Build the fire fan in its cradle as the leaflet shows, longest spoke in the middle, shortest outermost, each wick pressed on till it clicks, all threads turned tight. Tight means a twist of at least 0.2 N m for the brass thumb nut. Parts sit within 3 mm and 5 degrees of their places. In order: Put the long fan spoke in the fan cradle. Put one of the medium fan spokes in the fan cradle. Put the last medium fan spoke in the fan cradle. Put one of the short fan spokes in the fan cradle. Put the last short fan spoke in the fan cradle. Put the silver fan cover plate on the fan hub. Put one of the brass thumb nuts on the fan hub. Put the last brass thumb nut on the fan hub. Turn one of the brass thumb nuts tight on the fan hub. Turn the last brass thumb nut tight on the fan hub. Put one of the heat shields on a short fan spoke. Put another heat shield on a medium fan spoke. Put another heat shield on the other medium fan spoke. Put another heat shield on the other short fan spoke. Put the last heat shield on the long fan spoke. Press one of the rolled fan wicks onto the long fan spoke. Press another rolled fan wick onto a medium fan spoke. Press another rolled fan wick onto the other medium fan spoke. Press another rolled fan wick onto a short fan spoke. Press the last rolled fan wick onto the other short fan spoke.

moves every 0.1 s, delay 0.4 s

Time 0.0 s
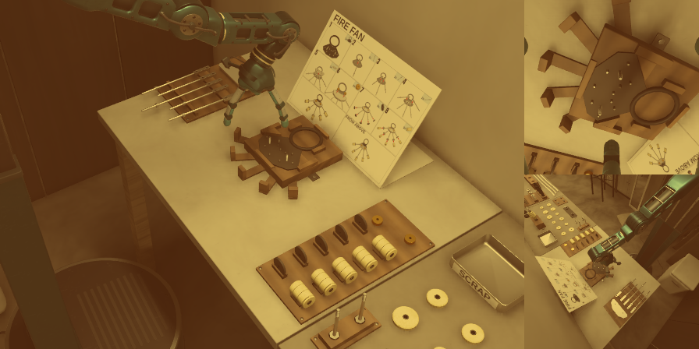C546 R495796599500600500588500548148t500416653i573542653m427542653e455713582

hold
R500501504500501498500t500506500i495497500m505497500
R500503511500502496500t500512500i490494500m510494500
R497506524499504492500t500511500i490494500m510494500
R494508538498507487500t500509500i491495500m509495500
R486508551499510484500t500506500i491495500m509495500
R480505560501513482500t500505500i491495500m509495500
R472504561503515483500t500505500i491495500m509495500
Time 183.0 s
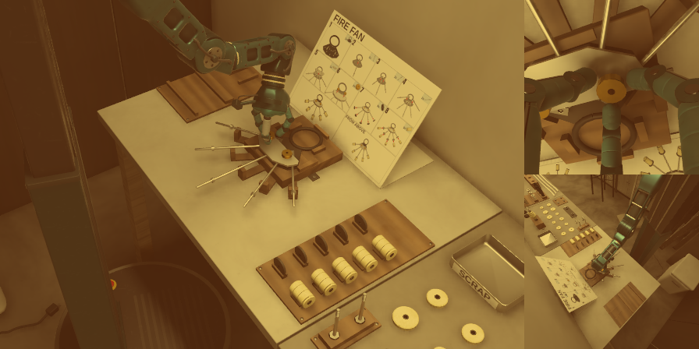C546 R505814598499600501492499600032t500476653i521512652m479512653e459733572

R499501500501437499500
R500500500501440499500
R500500500501445499500
R500500500501450499500
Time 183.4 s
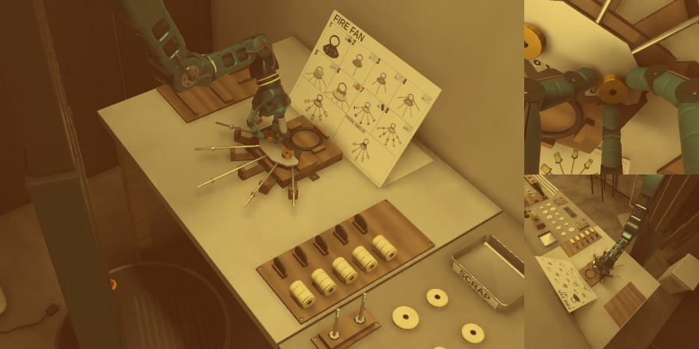C546 R504814597499600500418499557032t500476653i521512652m479512653e447739562

R500500500502456498500
R500500500503464496500
R500500499503478496500
R500500499
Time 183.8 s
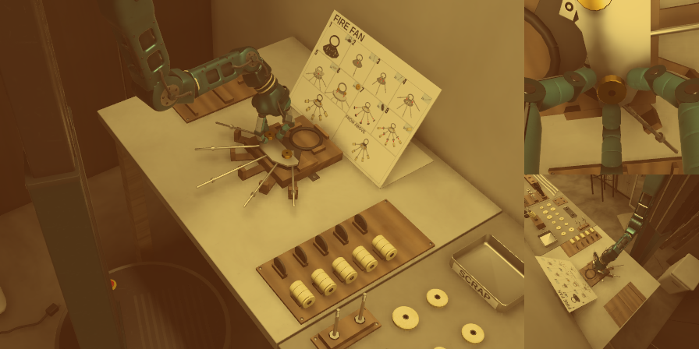C546 R504814597500600499402499481032t500476653i521512652m479512653e439742552

hold
hold
R500501501498503502500t500506500i496498500m504497500
R500500501497507504500
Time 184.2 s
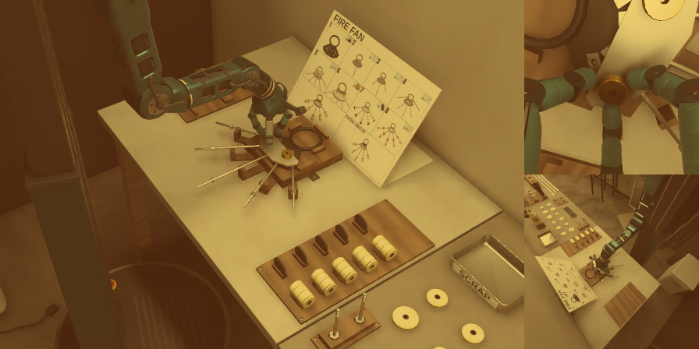C546 R505814597504600503414505449032t500476653i521512652m479512653e436742548

R500500501498515504500i496497500m505497500
R500500500499523502500t500503499i497498499m503498499
R499500500500533500500t500507496i491495495m509495495
R499500500500542500500t500512494i486492492m513492492
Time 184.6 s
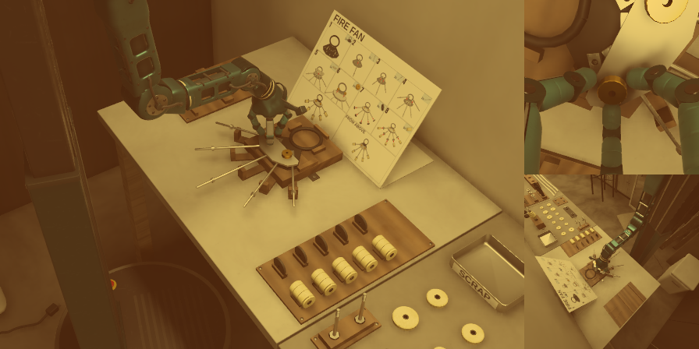C546 R504814598501600501412501453025t500480653i519511653m481511653e437742550

R500500500500552500500t500511495i488493494m511493494
R500499500500559500500t500513494i485491492m513492493
R500499501499562500500t500514493i483490490m515491491
R500499501499562500500t500515493m516491491
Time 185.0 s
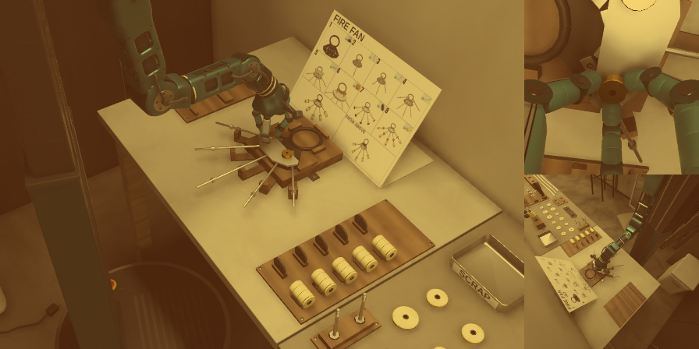C546 R504814598499600500400499495021t500481652i517510652m484509652e439742553

R500499501500562500500i483489490
R500499501500562500500
R500499501500563501500
R500499502500563501500
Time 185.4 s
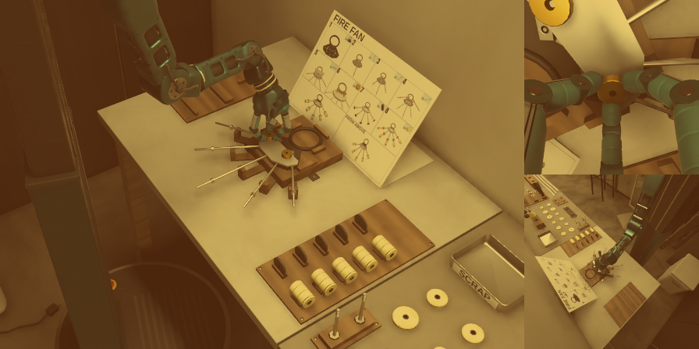C546 R504815597500600500430500572020t500482652i517510652m485509651e449738564

R500499502501562501500
R500499502501562501500
R500499502501563501500
R500499502501563500500
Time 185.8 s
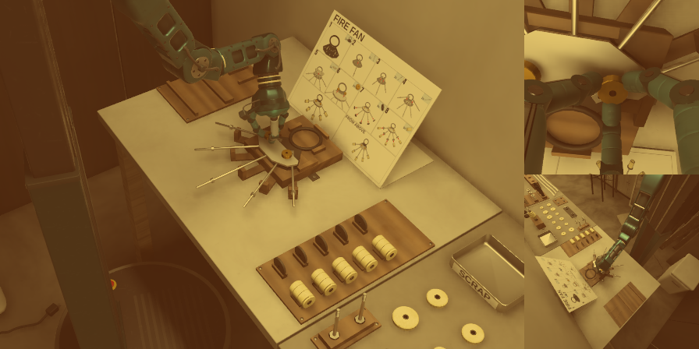C546 R504815597501600500500500600020t500482652i517510652m485509651e461731573

R501499502501563500500
R501499502501562500500t500514493i483489490m515491492
R501499502501562500500i484489490
R501499501501562500500i484489491
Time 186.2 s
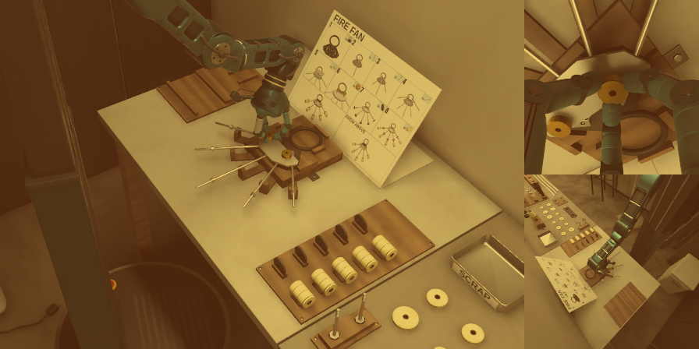C546 R504815597500600499577500563020t500482652i517510652m485509651e471727573

R501499501501562499500i484489491
R501499501501562499500i484489491
R501499501501563499500i484489491
R501499500501562500500i484489491m515491492
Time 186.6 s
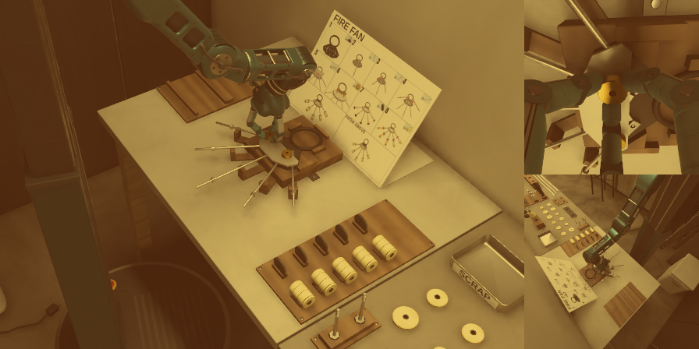C546 R504815597500600499595500470020t500482652i516509651m484509651e467732564

R500499500500562500500t500513494i484489491
R500500500500561499500i484489491m514491492
R499499500500557499500i485489491
R499499500500553499500i485489491m514492492
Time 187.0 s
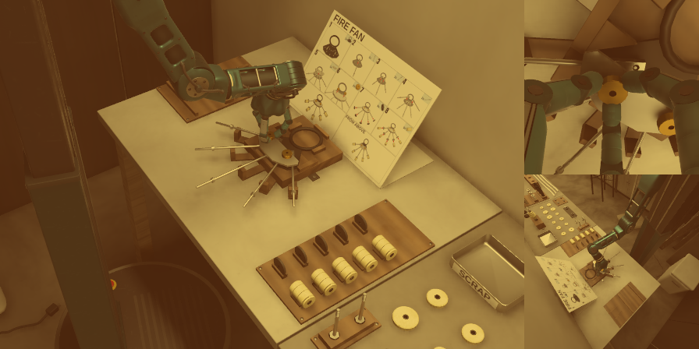C546 R504814597500600500537500407020t500482652i517510652m484509652e453739555

R499499500501547498500i485489491m513492493
R499499500503541497500t500512494i485489491
R499499500503529496500i485489491
R499499500502515497500i486489492m513492493
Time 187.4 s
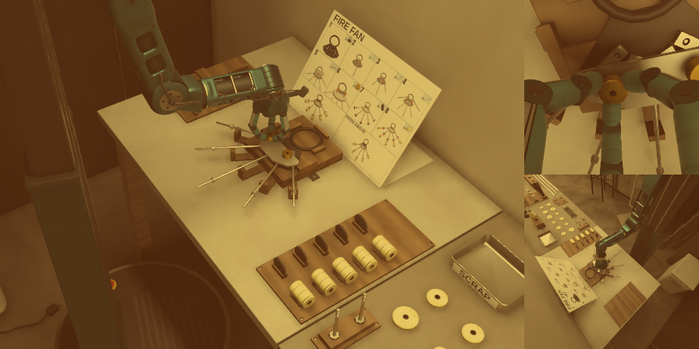C546 R504815598499600499458499409020t500482652i517510652m485509652e441742551

Ri486489491
R500499500i486489491
Ri486489491
Ri486489491
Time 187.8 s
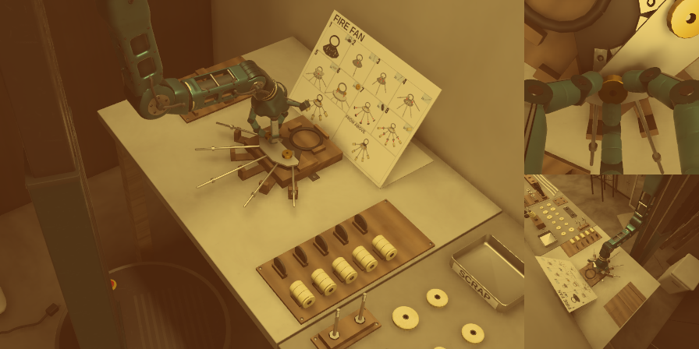C546 R504815598504600503424504435020t500482652i517510652m485509652e436742548

Ri485488491
R500498500t500513494i485488491
Ri485488491m514492492
Ri485488491
Ri485488491
Ri485488491m513492493
R500498500500499500500t500510496i489491494m510494495
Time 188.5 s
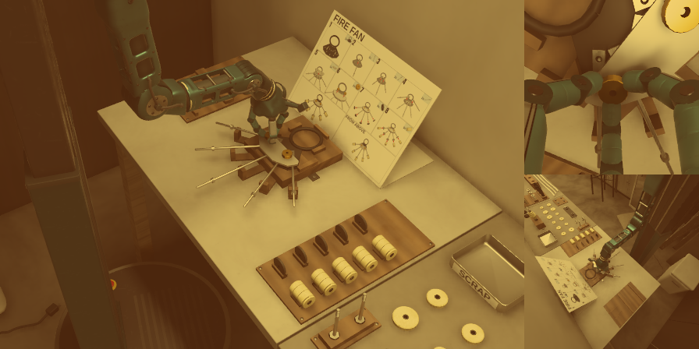C546 R504815598504600502424504435020t500482652i517510652m485509651e436742548

R500498500499497502500t500503498i496497498m503498498
R500498500497494504500t500499500i501500500m499500500
R500499500497486503500t500499500
R500499499499477501500t500498500i501501500m499501500
R499500499500466501500t500497500i501501500m498501500
R500500499500458501500t500497500i503501500m497501500
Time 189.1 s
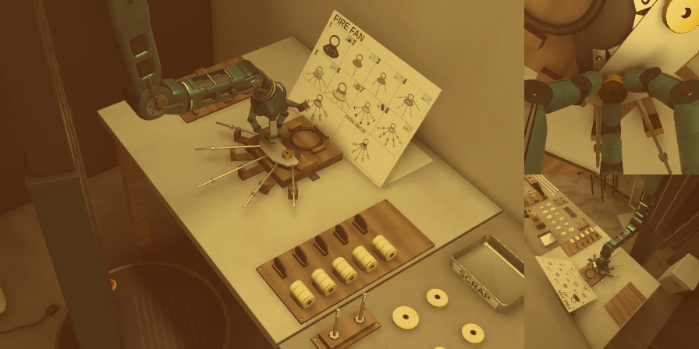C546 R504814598502600502426502433021t500481652i517510652m484509652e437742549

R500500500500448500500
R501500500500442500500t500498500
R501500500501438500500t500498500i500500499m499501500
R501500500501438501500i499500500m499501500
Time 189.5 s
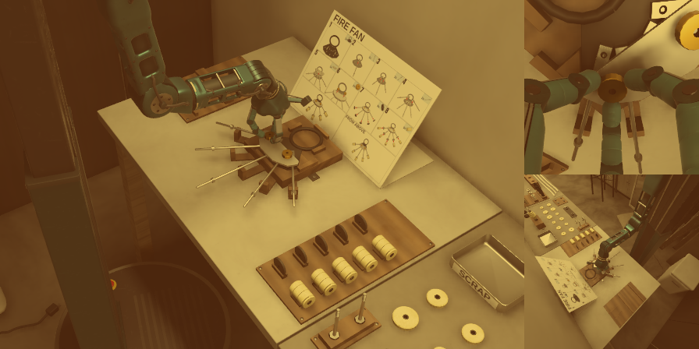C546 R504814598500600500455499411026t500479652i520511652m482510652e441742551

R500500500500437501500i500500501
R500500500499437500500i501500501
R500500500499438500500
R500500500499438501500
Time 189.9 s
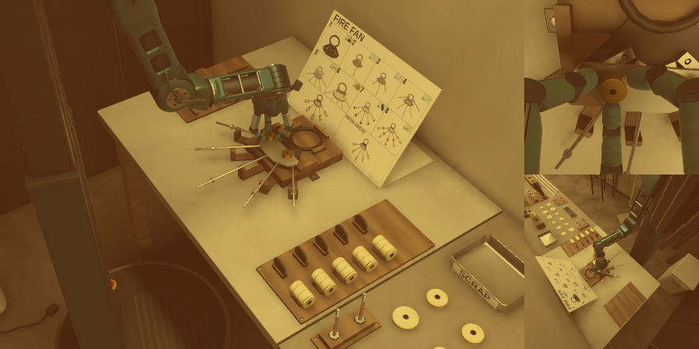C546 R504814598501600500535500406031t500476652i521512652m480512652e454738555

R500500500499438501500m499500500
R500500500499438500500
R500500499499438500500
R499499499499437500500
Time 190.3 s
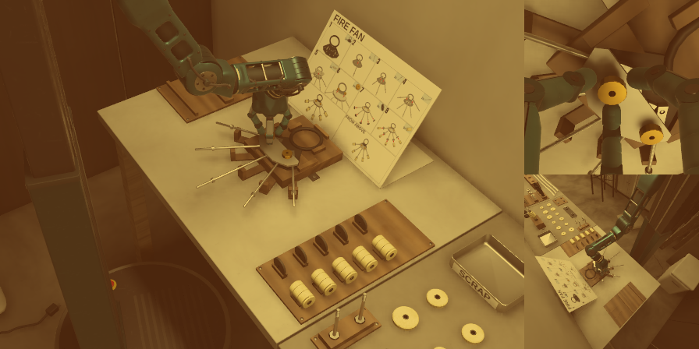C546 R505814598501600501598500478032t500476652i521512653m479512652e467731564

R499499500499437500500
R500500500499438499500
R500500500499438499500
R500500500500438499500
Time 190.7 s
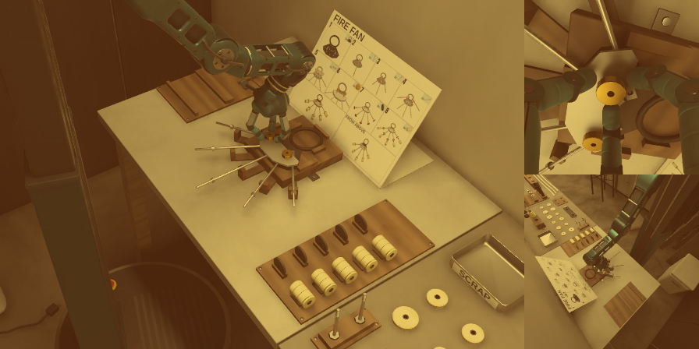C546 R504814598500600501579500561033t500476652i521512653m479512652e471727573

R499500500500438499500
R499501500500438499500
R499501500500437499500
R500500500500437499500
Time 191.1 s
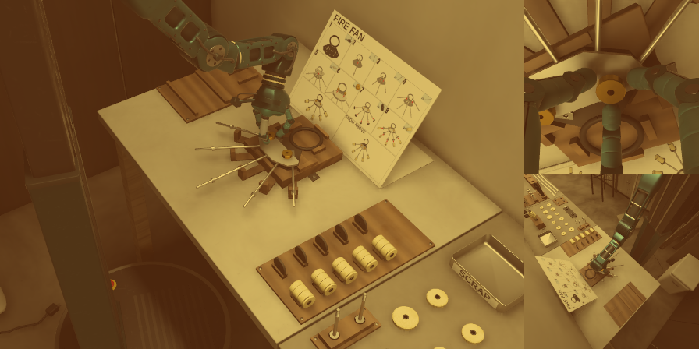C546 R504814598499600500514500599033t500476652i521512653m479512652e461732573

R500500500501437499500
R500500500501439500500
R500500499501443500500
R500500500501447499500
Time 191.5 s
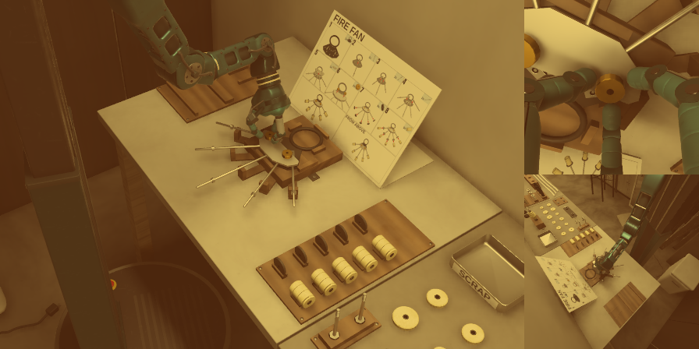C546 R504814598499600500432500573033t500476652i521512653m479512652e448739563

R500500500502453498500
R500500500503459496500
R500500500503471496500
R500500500502486497500
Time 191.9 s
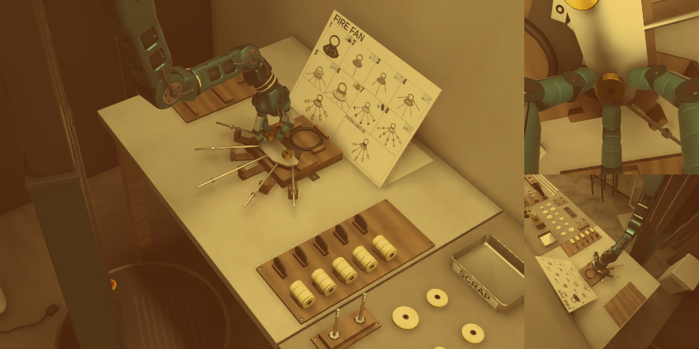C546 R504814597499600499401499489033t500476652i521512653m479512652e440742553

hold
hold
hold
hold
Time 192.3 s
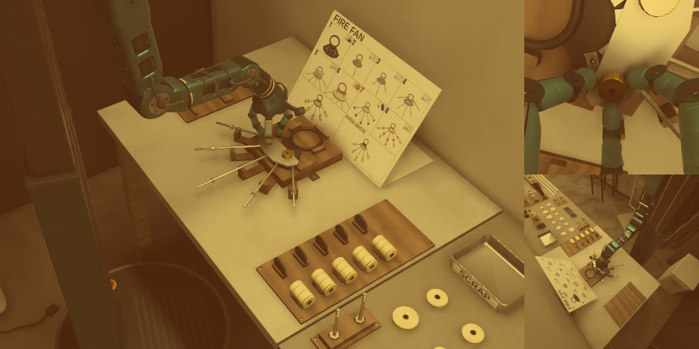C546 R504814598503600502413504450033t500476652i521512653m479512652e436742549

R500501499
hold
hold
hold
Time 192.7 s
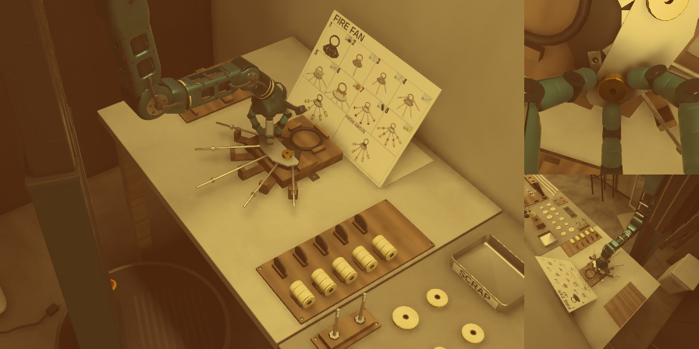C546 R504814598504600502414504450033t500476652i521512653m479512652e436742549

R500500500499502502500t500505500i495497500m504498500
R501500500498506504500
R501500501498515503500t500505500i495497500
R500500501499523502500t500501500i499499499
R500500500500533500500t500504498i493496497m505497498
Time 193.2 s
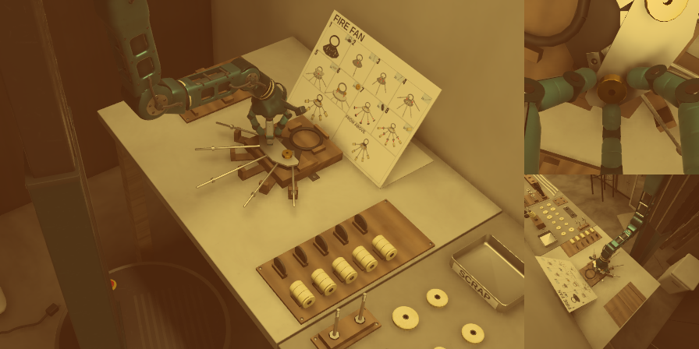C546 R504814597503600502413503450031t500476652i521512653m479512652e436742549

R500500500500542500500t500508496i488493493m510494495
R500500501500552500500t500513494i483490491m515491492
R500500501500559500500t500514493i483490490m517490490
R501499501500562500500t500514493
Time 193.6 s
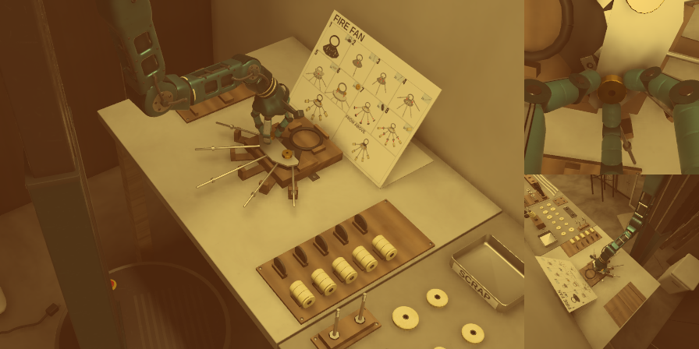C546 R504815597500600500401500486023t500480652i517510652m483510652e438742551

R501499501500562500500
R501499501499562500500
R501499501500562501500
R501499500500563501500
